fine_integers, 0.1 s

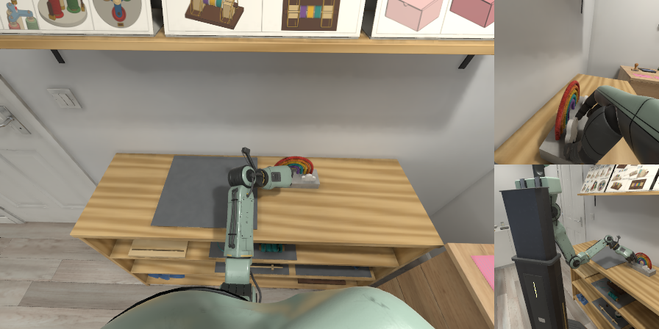R 442 -505 66, 35 -42 -84, -64 -76 11, 35, tips 18 20 148, 20 93 150, 8 54 76, -13 52 68. Base. Head -40 49. Camera 90 -50 789, 50 -41 -76, -64 -77 0
44234,-50539,6597,26086,-9025,7077,3470,1761,1982,14849,1977,9286,14995,792,5438,7603,-1337,5172,6757,0,0,0,-6897,8604

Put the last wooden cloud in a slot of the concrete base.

44015,-50533,6360,25804,-9342,8362,1947,1841,2857,14760,2035,8315,14896,794,5447,7604,-1336,5180,6760,1,2,0,-6889,8603
